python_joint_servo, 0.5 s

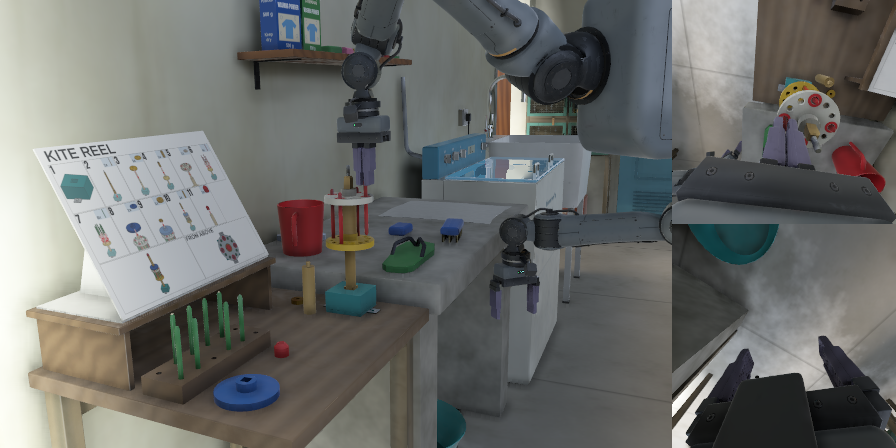R joints 9 -7 -40 76 -2 -87 42, 389 51 599, 0 0 -100, 0 -100 0, 94. L joints 23 126 -32 132 -64 22 73, 262 491 978, 0 -1 -100, 72 69 -1, 7. Torso joints 338. Base. Camera -897 925 1147, 93 -30 -21, -31 -95 -3
right.servo_j([0.157, -0.129, -0.694, 1.323, -0.031, -1.526, 0.735])
right.gripper.move(0.094)
left.servo_j([0.408, 2.207, -0.564, 2.302, -1.111, 0.388, 1.280])
left.gripper.move(0.007)
torso.move(0.338)
base.move(0.000, 0.000, 0.000)

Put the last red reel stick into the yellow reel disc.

left.servo_j([0.393, 2.173, -0.602, 2.305, -1.089, 0.325, 1.284])
left.gripper.move(0.000)
